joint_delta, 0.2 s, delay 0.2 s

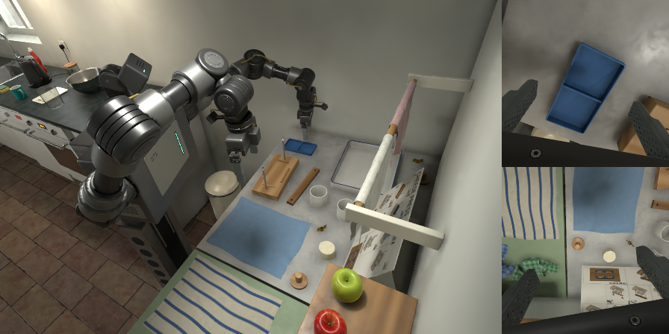R joints 141 8 -104 92 -84 50 170, 451 -75 486, 0 0 -100, 0 100 0, 110. L joints 102 60 -125 72 -68 13 -79, 502 598 114, 0 0 -100, -2 -100 0, 104. Torso joints 762. Base. Camera 714 -653 1026, -30 69 -66, 95 28 -14

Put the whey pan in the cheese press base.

R502498498496498503495500 L430539501559576451413498 T498
